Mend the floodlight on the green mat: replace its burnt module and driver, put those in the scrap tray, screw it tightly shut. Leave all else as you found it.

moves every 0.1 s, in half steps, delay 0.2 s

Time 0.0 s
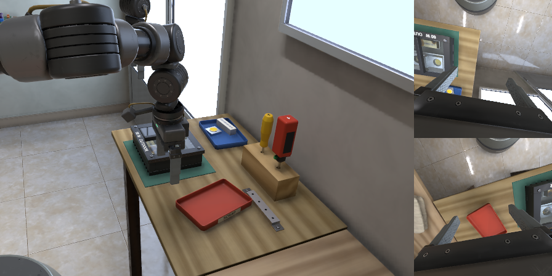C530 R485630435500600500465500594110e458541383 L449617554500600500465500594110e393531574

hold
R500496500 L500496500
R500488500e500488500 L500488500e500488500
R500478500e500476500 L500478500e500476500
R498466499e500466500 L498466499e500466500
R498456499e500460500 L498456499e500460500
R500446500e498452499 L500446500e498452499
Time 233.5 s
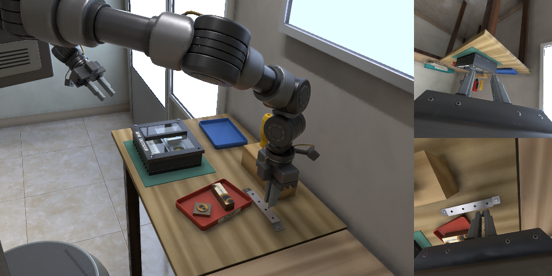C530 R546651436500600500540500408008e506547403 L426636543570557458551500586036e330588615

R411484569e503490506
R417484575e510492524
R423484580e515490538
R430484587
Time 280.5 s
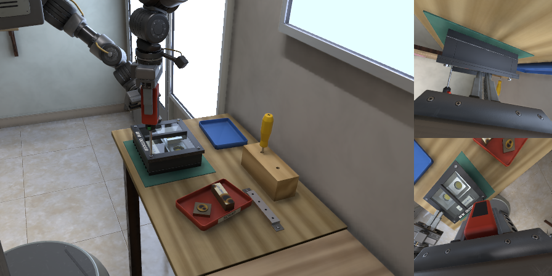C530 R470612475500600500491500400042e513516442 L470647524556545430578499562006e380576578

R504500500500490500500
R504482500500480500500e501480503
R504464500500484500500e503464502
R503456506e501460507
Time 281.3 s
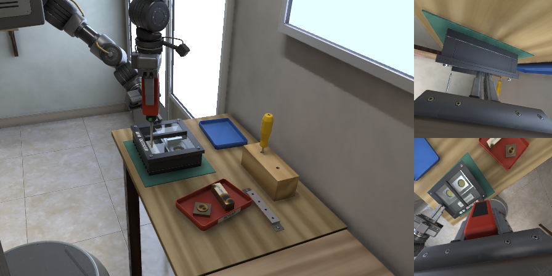C530 R471605479501600500500500400042e513508446 L470647523556545430578499562006e380576578

R535498614500506500500
R533498613500506500500
R531496612503506499500e478492575
R533496608503506499500e477492574 Le504500493
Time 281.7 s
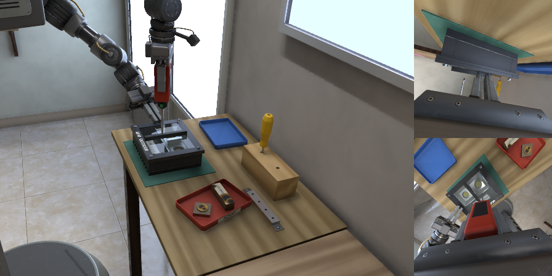C530 R478604504500600499495499400042e510507461 L470647524556545430578499562006e380576578

R533496604501506498500
R529498595500506500500
R522502572
R515500550
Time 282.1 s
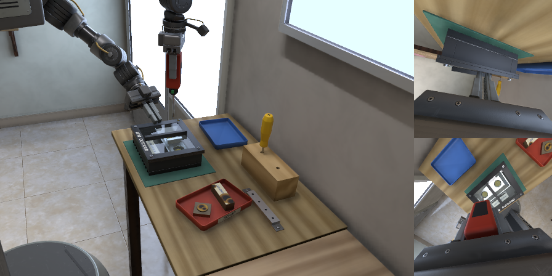C530 R484603522500600499491499400042e505506476 L470647524556545430578499562006e380575578

R510500524501502498500
R507500508
hold
hold
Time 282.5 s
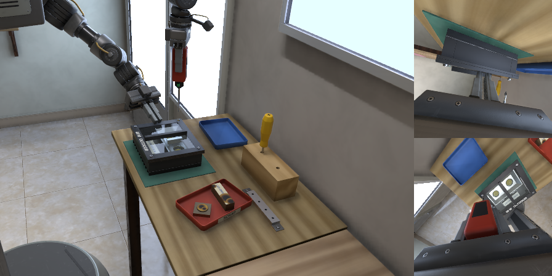C530 R486603531501600499489499401042e503506480 L470647524556545430578499562006e380575578

R502500501
hold
hold
hold
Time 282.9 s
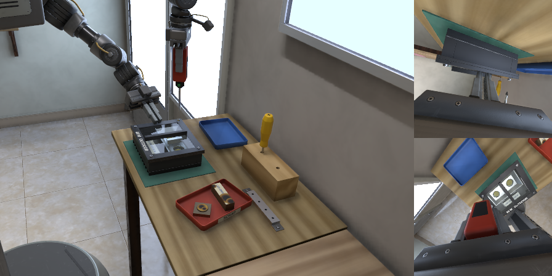C530 R486603531501600499489499401042e503506480 L470647524556545430578499562006e380575578

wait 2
R502518501
R499534502
R500540500
R502532501
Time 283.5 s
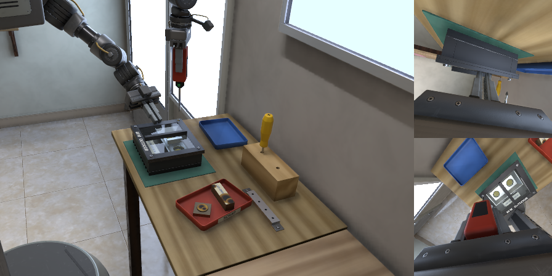C530 R486605531501600499489499401042e503509481 L470647524556545430578499562006e380575578

R502526501
R502520501
hold
R503514499
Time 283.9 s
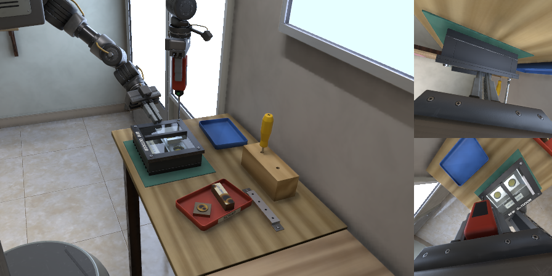C530 R486611531500600499489500401042e503512482 L470647524556545430578499562006e380575578

hold
R504514500501500503500
hold
hold
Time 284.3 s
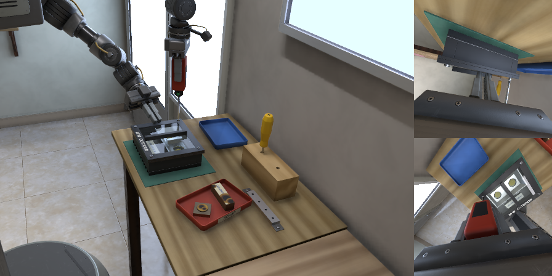C530 R486611531501600499489500401042e503512481 L470647524556545430578499562006e380575578

hold
R502516501
R502518501
hold
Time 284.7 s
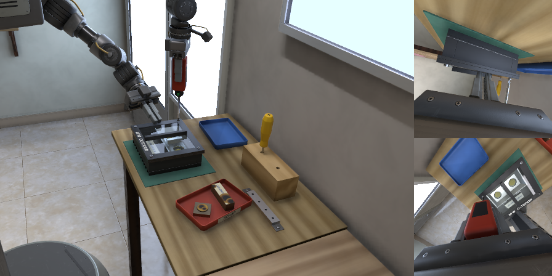C530 R486611531500600500489500401042e503512481 L470647524556545430578499562006e380575578

hold
hold
R503518499
hold
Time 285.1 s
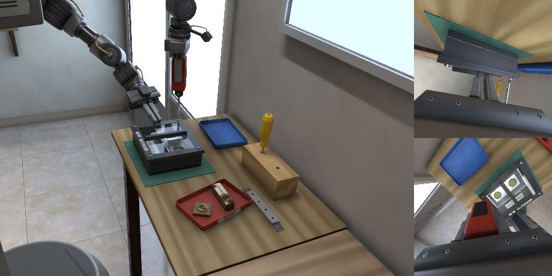C530 R486611531501600500489500401042e503513481 L470647524556545430578499562006e380575578

hold
hold
hold
R502518501
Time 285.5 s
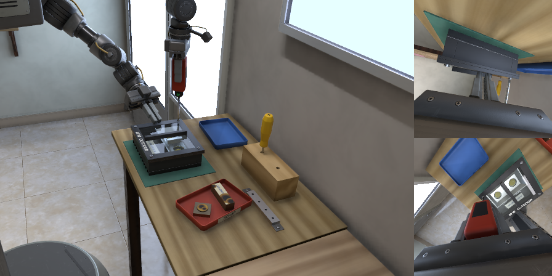C530 R486612531501600500489500401042e503513481 L470647524556545430578499562006e380575578

hold
hold
hold
hold
